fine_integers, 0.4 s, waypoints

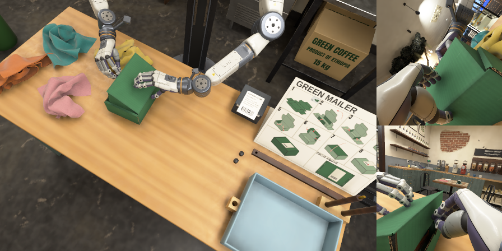R 522 -299 106, 55 45 -70, 83 -24 50, 0, tips 12 44 121, 23 50 126, 3 50 126, -12 51 122, -27 53 109. L 566 -185 95, 19 -71 -67, 25 70 -67, 72, tips 15 -3 125, 21 -90 126, 4 -90 125, -13 -90 122, -28 -91 108. Base. Camera 1080 -25 884, -43 2 -90, -10 99 7
52178,-29873,10568,21244,19156,12060,0,1241,4412,12122,2315,5004,12562,291,5048,12609,-1236,5059,12152,-2735,5312,10888,56571,-18456,9477,2296,26361,-10947,7180,1481,-332,12460,2110,-9018,12553,351,-9006,12529,-1266,-8984,12182,-2777,-9140,10848,0,0,0

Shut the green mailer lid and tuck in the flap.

52019,-29875,9783,21238,19165,12068,58,1213,4381,12141,2222,4872,12469,315,4908,12519,-1237,5130,12154,-2740,5366,10888,56429,-18886,9031,2647,26639,-9596,5472,1538,-1095,12455,2100,-8705,12549,451,-8856,12529,-1266,-8485,12182,-2777,-8740,10948,-1,-3,-2
